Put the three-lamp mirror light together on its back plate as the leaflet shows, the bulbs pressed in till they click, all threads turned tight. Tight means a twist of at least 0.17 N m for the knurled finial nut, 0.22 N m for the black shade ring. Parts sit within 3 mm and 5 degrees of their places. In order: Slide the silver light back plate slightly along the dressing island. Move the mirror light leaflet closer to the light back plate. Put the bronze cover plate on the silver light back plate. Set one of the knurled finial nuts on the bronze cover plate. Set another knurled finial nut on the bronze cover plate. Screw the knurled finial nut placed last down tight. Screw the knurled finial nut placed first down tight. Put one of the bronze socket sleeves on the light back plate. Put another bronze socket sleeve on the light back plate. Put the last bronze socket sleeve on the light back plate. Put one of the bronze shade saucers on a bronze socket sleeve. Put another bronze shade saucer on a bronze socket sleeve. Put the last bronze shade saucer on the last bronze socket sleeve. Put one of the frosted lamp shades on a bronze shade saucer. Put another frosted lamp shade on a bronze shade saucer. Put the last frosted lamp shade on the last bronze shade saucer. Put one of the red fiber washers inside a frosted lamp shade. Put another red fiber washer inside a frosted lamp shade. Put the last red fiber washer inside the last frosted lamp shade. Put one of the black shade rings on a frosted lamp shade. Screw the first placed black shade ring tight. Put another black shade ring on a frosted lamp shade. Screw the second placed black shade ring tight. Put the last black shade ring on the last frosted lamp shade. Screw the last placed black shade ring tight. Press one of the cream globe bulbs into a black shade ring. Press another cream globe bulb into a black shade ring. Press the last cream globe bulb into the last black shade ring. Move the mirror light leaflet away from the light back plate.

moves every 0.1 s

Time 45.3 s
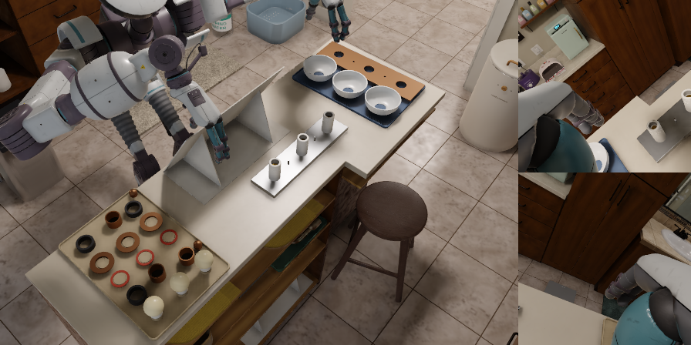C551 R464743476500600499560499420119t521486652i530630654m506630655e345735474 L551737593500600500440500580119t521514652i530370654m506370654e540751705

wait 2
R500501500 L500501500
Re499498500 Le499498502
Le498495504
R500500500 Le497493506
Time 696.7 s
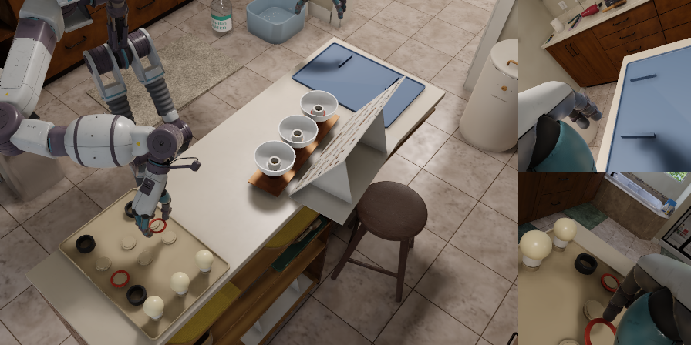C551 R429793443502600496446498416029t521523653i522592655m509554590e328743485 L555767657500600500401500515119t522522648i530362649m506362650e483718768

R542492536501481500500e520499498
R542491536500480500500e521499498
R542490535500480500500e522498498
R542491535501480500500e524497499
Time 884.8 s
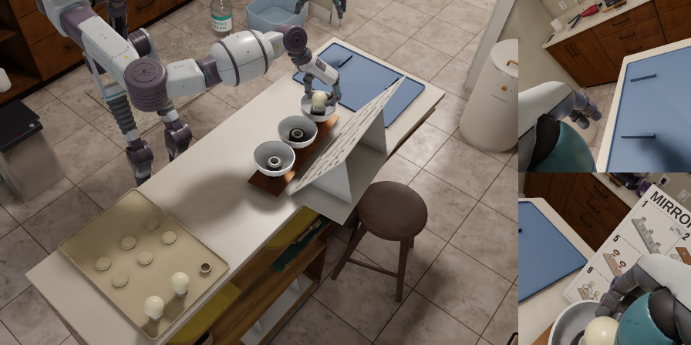C551 R550780557498600503594503467041t521525653i533587655m508587655e422728513 L554767657500600500401500515119t522522648i530362649m506362650e483718768

R500512500
hold
R500512499
hold
R500511500
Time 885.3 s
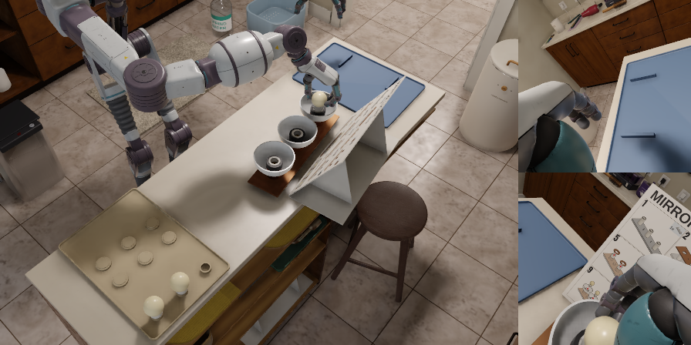C551 R550780557498600503594503466041t521525653i533587655m508587654e422729513 L554767657500600500401500515119t522522648i530362649m506362650e483718768

R500510500500500501500
R500504500
R500498500
R500497500
R500497500
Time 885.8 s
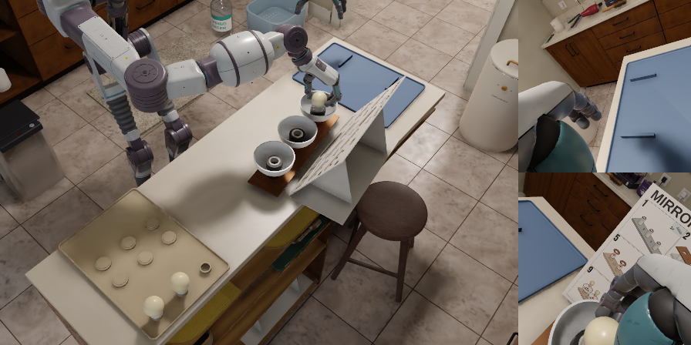C551 R550780557497600503594504466041t521525653i533587655m508587655e422729513 L555767657500600500401500515119t522522648i530362649m506362650e483718768

hold
hold
Rt502523495i499489497m500489496
Rt501508499i500496499m500496499
Rt500499500i500501500m500501500
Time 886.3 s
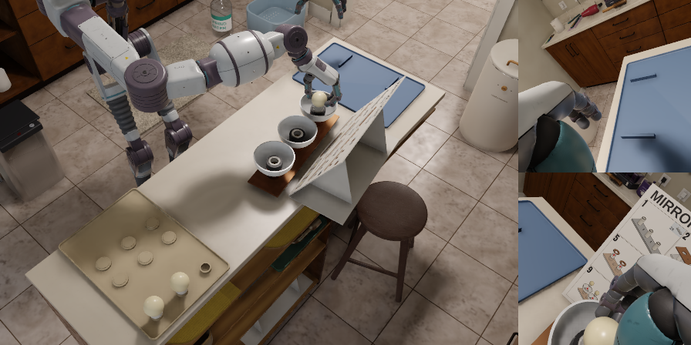C551 R550780557497600503594503466043t521524654i534588655m508587655e422729513 L555767657500600500401500515119t522522648i530362649m506362650e483718768

hold
Ri500501500m500501500
Rt500500499i500501500
Rt500497500i500503500m500502500
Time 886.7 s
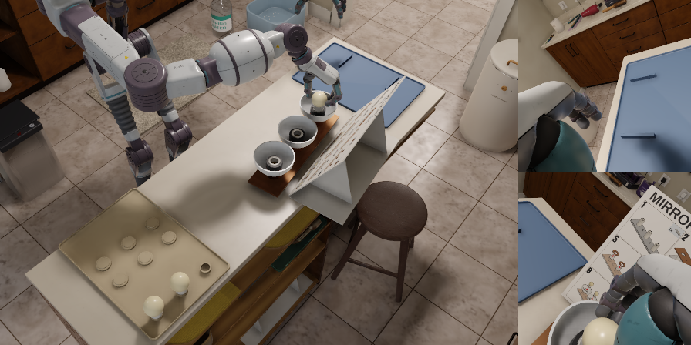C551 R550779557497600503594503466046t521522653i534590655m508589655e422729513 L555767657500600500401500515119t522522648i530362649m506362650e483718768

Rt500494500i500506500m500508499
Rt500492500i500509500m500512499
Rt500495500i500508500m501509499
Rt500498500m501503500
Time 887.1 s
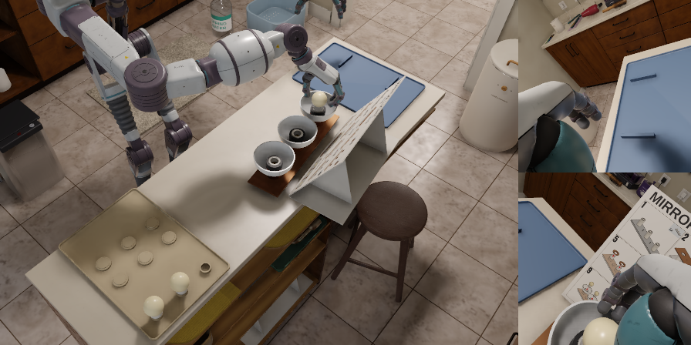C551 R550779557497600503594503467063t521516653i534598655m509600654e422729513 L555767657500600500401500515119t522522648i530362649m506362650e483718768

hold
Rt500501500
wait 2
R500488499
R498476496t500498500i500501500m500502500e498485495
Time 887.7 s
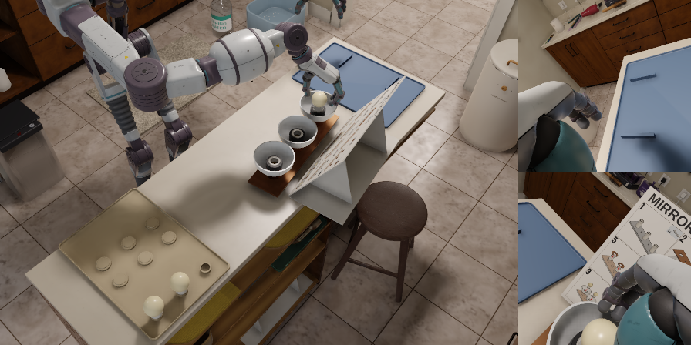C551 R550776557497600503594503467063t521516653i534600655m509600655e422728513 L555767657500600500401500515119t522522648i530362649m506362650e483718768

R488476481i500502500m500503500e487485485
R476488464e473493475
R469497453e463500470
R468501450500501500500e461502471
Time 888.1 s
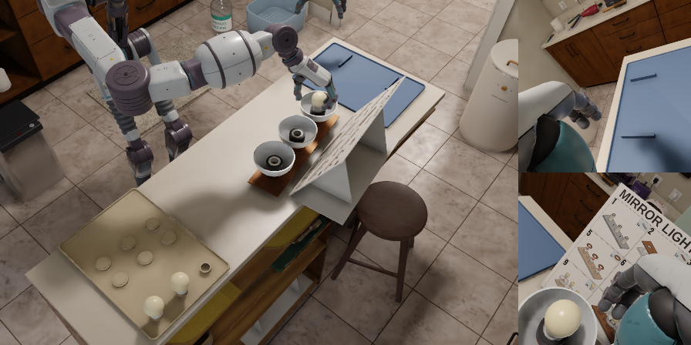C551 R540771543498600502594503466067t521514653i534602655m509602654e413724504 L555767657500600500401500515119t522522648i530362649m506362650e483718768

R469503451e461503474
R470504452e460503476
R470502453e460502478
R469504452500501500500e460502479
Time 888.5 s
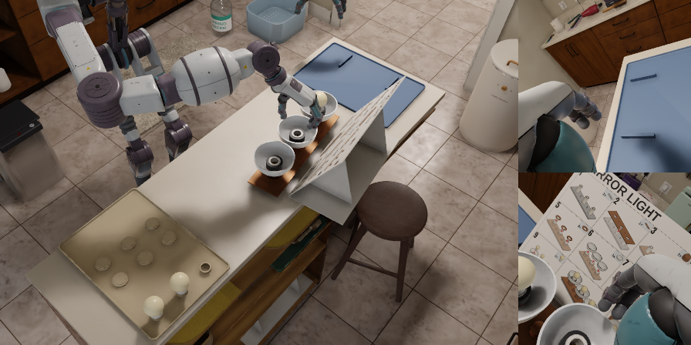C551 R527772523498600502594503466067t521514653i534602655m509602654e396725494 L555767657500600500401500515119t522522648i530362649m506362650e483718768

R469503451e460502481
R469503451e461501483
R469502452e462501486
R469504452e462501487
